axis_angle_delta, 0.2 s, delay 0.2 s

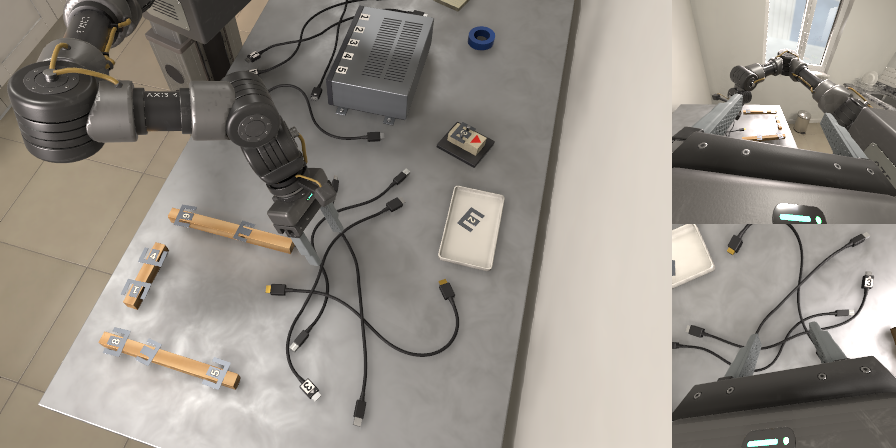R 568 -408 115, 45 -8 -89, 7 -99 12, 68. L 315 -78 455, -2 -100 -7, -100 2 -6, 110. Base. Camera 866 -756 940, -31 40 -86, 84 54 -6

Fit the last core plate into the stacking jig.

right position: -1.6 -10.2 0.5; rotation: -0.50 0.83 0.24 6.5
left position: 0.0 -0.1 0.0
